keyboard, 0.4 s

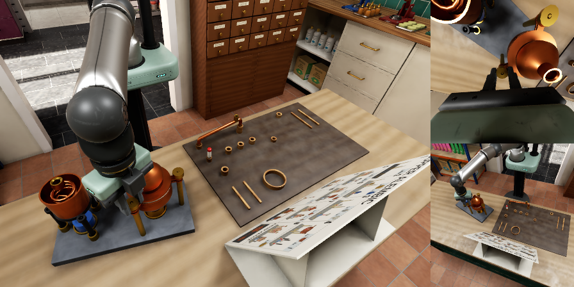R -156 431 269, 0 100 0, 55 0 83, 24. Base. Camera 588, 2 69 72, 100 -4 0

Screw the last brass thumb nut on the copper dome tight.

> e12 x24
